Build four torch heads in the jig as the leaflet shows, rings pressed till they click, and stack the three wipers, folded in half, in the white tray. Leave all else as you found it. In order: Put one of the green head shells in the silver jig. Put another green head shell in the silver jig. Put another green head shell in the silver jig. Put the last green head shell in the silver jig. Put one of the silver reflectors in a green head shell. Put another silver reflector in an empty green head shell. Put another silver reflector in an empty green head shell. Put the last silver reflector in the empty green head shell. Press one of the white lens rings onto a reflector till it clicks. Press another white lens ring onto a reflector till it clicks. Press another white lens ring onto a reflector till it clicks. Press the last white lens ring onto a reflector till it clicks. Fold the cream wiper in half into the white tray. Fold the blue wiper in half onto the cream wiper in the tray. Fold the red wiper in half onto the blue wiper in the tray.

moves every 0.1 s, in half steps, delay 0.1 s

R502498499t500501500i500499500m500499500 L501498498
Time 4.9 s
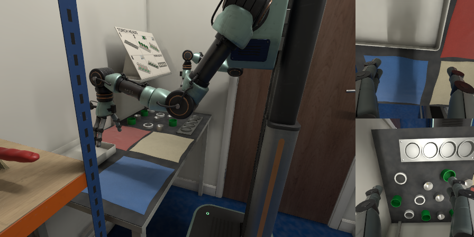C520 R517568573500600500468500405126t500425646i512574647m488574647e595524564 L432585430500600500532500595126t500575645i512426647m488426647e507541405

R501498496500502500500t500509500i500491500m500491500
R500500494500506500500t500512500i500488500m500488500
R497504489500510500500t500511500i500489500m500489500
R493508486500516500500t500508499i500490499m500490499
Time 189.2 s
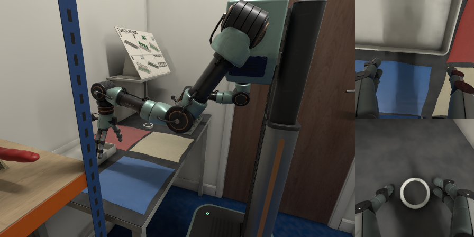C520 R495611571458580542561490579083t500446646i512546647m488546647e596561523 L432598430500600500532500595126t500575645i512426647m488426647e506553405

Rt500498500
R501498498t500499500
R501498498501498498500t500500499
R501496498499496496500t500501500
R502496501498492493500t500502500
R502496501494488490500t500503500
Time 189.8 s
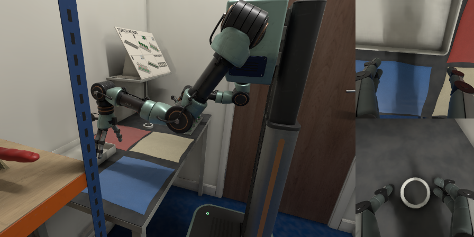C520 R495611570459582541559489580083t500446645i512546647m488546647e595561523 L432598430500600500532500595126t500575645i512426647m488426647e506553405

R502496501493484486500t500505500
R502498501490482483500t500505500
R500498500489480480500
R502498501489478480500
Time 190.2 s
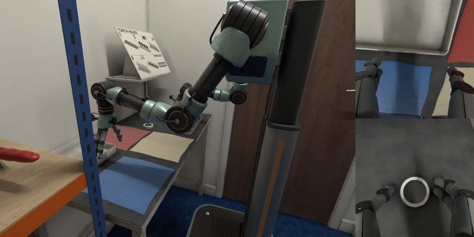C520 R495611570464588531547488587079t500450645i512546647m488546647e593560529 L432598430500600500532500595126t500575645i512426647m488426647e506553405

R502498501491478481500t500502500
R502498501491478479500
R502500499489478478500
R502500501489478480500
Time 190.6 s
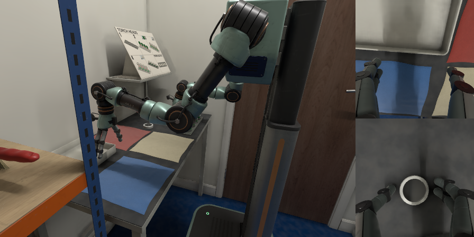C520 R495611570474595519531489595077t500452645i512546647m488546647e587558534 L432598430500600500532500595126t500575645i512426647m488426647e506553405

R500498500489478480500
R500498500491480481500
R500498500491480481500
R501498498491480481500t500499501
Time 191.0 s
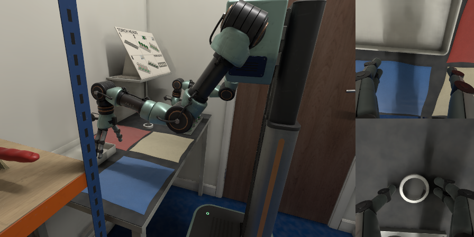C520 R496611570486599508514494599076t500453645i512546647m488546647e579557538 L432598430500600500532500595126t500575645i512426647m488426647e506554405

R501498498491482481500t500499500
R501500498493484486500
R500502500494488490500
hold
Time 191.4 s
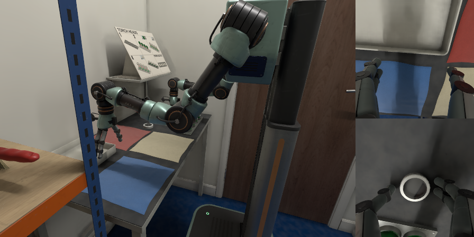C520 R496612570498600501500499600077t500452645i512546647m488546647e571556539 L432598430500600500532500595126t500575645i512426647m488426647e507554405

R500500500499498498500
R502500499
hold
hold
Rt500505500i500496500m500496500
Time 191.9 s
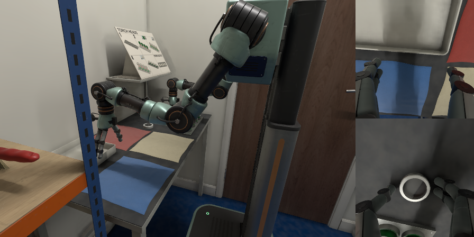C520 R496612570500600500498500600078t500452645i512547647m488547647e569555539 L432598430500600500532500595126t500575645i512426647m488426647e507554405

hold
Ri500495500m500495500
Rt500505500i500495500m500495500
Rt500505500i500495500m500495500
Ri500495500m500495500
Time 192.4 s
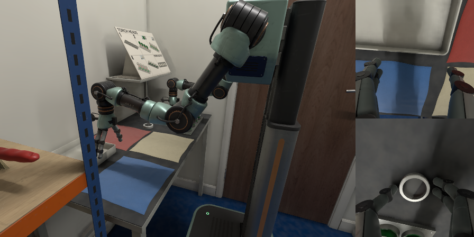C520 R496612570500600500498500600069t500457645i512544647m488543647e569555539 L432598430500600500532500595126t500575645i512426647m488426647e506554405

Rt500505500i500495500m500495500
Rt500505500i500495500m500495500
Rt500505500i500495500m500495500
Rt500505500i500495500m500495500
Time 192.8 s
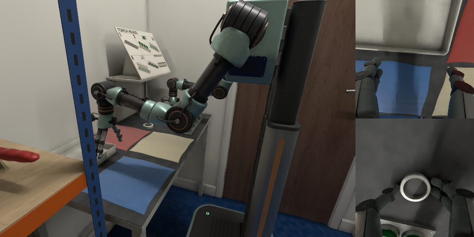C520 R496612570500600500498500600060t500463645i512540647m488540647e569555539 L432598430500600500532500595126t500575645i512426647m488426647e506554405

Rt500501500i500495500m500495500
Rt500499500i500499500m500500499
Rt500503499i500498499m500497499
Rt500508499i500496499m500496499
Rt500510498i500494499m500494499
Rm500494500
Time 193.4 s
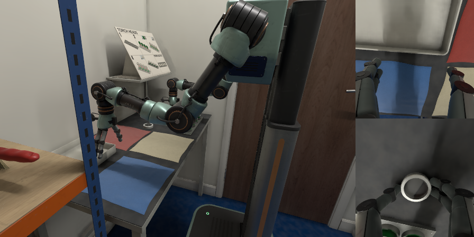C520 R496612570500600500499500600056t500465645i512538646m488538646e569555539 L432598430500600500532500595126t500575645i512426647m488426647e506554405

Rt500508499i500493500m500493500
R501494498t500507499 L502494499
R501480498e496484499 L502482499e498482499
R500462500e496466499 L501464498e498464501
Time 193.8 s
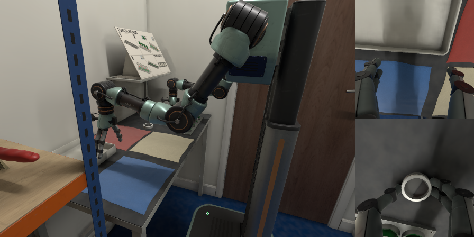C520 R496612570500600500499500600054t500466645i512537647m488538647e569555539 L432597430500600500532500595126t500575645i512426647m488426647e507554405

R502452501e496456501 L501452498e496456501
R502450499e498458501 L502450499e498456501
R502452499e496458499 L502454499e498456501
R502466499e495460497 L502468499e500458500
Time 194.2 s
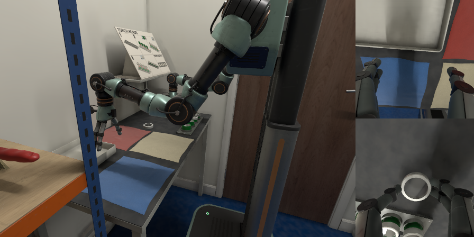C520 R496602570500600500498500600054t500466645i512537647m488537647e569547539 L432588430500600500532500595126t500575645i512426647m488426647e506545405

Re495476497 L502484499e500474500
hold
R501498498
hold
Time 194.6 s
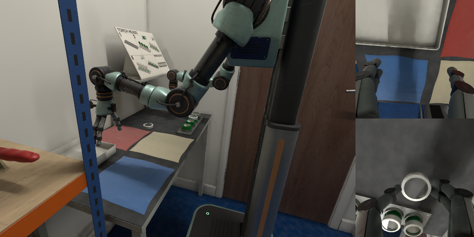C520 R496599570500600500499500600054t500466645i512537647m488537647e569541539 L433584430500600500532500595126t500575645i512426647m488426647e507540405

hold
R503496497500496500500
R506496491500494500500
R510498484500488500500
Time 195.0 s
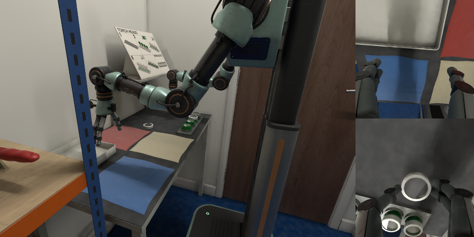C520 R496598570500600500497500600054t500466645i512537647m488537647e569542539 L432584430500600500532500595126t500575645i512426647m488426647e507540405

R513498476500482500500
R516496471500476500500
R520496466500472500500
R520496464500470500500
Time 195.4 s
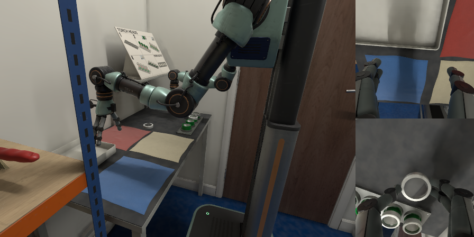C520 R498598566500600500485500599054t500466645i512537647m488537647e572543536 L432584430500600500532500595126t500575645i512426647m488426647e507540405

R521498462500470500500
R520498464500470500500
R520496464500470500500
R521496462500470500500
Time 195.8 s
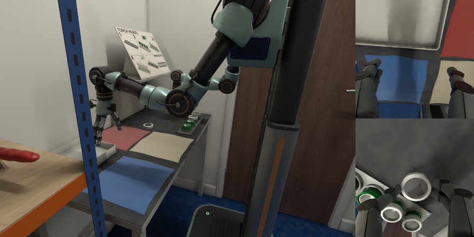C520 R502598558500600500463500593054t500466645i512537647m488537647e577546532 L433584430500600500532500595126t500575645i512426647m488426647e507540405

R520498464500470500500
R522498464500470500500
R522498464498470499500
R523496469500470500500
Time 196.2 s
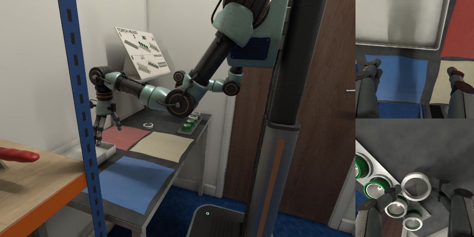C520 R507598550500600500443500582054t500466645i512537647m488537647e582548526 L432584430500600500532500595126t500575645i512426647m488426647e507540405

R525496469500470500500
R529498468500470500500
R528500472500470500500
R528500472500470500500
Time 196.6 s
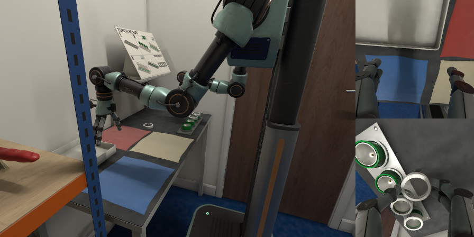C520 R512597543500600500425500567054t500466645i512537647m488537647e588549521 L432584430500600500532500595126t500575645i512426647m488426647e507540405

R528498472500470500500
R530498475500472500500
R530500475500474500500
R527502476500478500500
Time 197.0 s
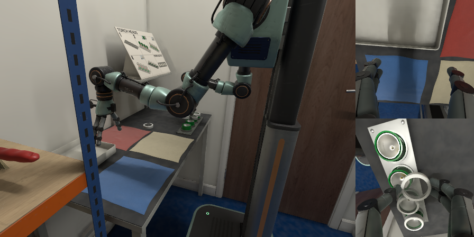C520 R518598538500600500412500548054t500466645i512537647m488537647e594549517 L432584430500600500532500595126t500575645i512426647m488426647e506540405

R523502477498484499500
R519502482501490498500
R516504488
R511502490
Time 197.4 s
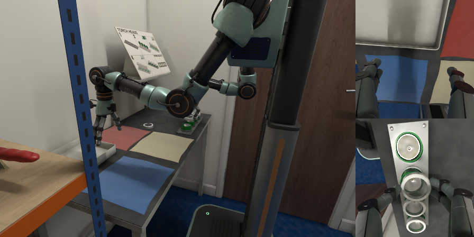C520 R523598533500600500407500536054t500466645i512537647m488537647e599549512 L433584430500600500532500595126t500575645i512426647m488426647e506540405

R505500495
R504500499
hold
hold
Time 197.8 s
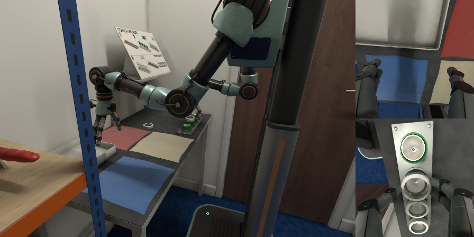C520 R524599532501600500407500536054t500466645i512537647m488537647e600549510 L432584430500600500532500595126t500575645i512426647m488426647e506540405

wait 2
R501500498499500502500
R501502498
R502504499
R502506501
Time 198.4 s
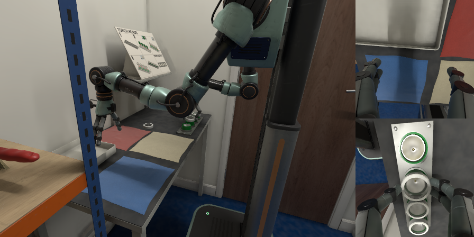C520 R524599532500600500407500536054t500466645i512537647m488537647e601548511 L432584430500600500532500595126t500575645i512426647m488426647e506540405

R502508501
R502508499
R502508499
R502510499
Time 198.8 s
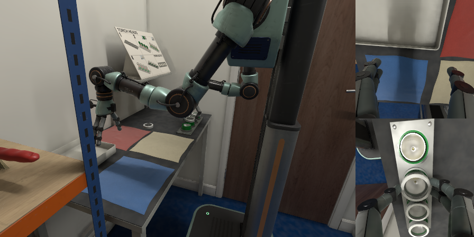C520 R524601532500600500407500536054t500466645i512537647m488537647e601548510 L432584430500600500532500595126t500575645i512426647m488426647e506540405

R500506500
hold
R501500498
R502500499
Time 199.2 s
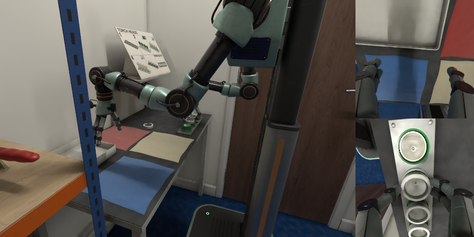C520 R524603532500600500407500536054t500466645i512537647m488537647e601548510 L432584430500600500532500595126t500575645i512426647m488426647e506540405

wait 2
Rt500510498i500492499m500492499
Rt500519495i500485497m500485497
Rt500528491i500478495m500478495
Rt500528491m500477495
Rt500529491i500477495m500477495
R502500501
R500502500
